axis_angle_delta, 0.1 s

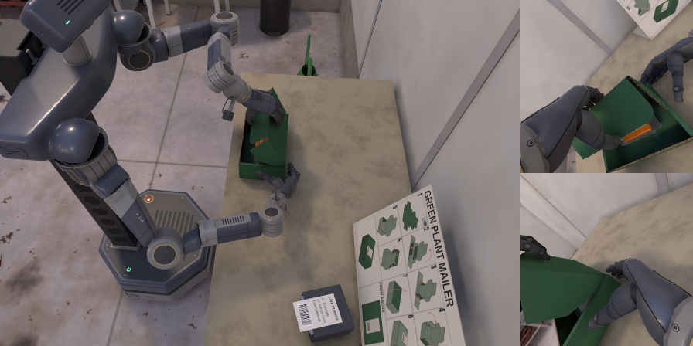R 540 -5 71, -48 82 -31, 87 44 -19, 96, tips 15 -10 124, 21 104 125, 4 105 125, -12 104 122, -28 103 103. L 490 100 186, 6 18 -98, -100 -2 -6, 69, tips 15 -6 124, 21 -90 125, 4 -90 125, -13 -88 121, -28 -90 109. Base. Camera 536 -718 1119, -4 55 -83, 100 9 1

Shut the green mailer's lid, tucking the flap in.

right position: 0.1 0.0 0.1; thumb: 0.0 0.0 0.0; index: 0.0 0.0 0.0; middle: 0.0 0.0 0.0; little: 0.0 0.0 0.0
left position: 0.0 -0.1 -1.8; rotation: -0.04 1.00 0.00 8.0; gripper: 6.6; thumb: 0.1 0.0 0.0; index: 0.0 0.3 0.0; middle: 0.0 0.2 0.0; ring: 0.0 0.1 0.0; little: 0.0 0.1 0.0
base: 0.0 0.0 0.0
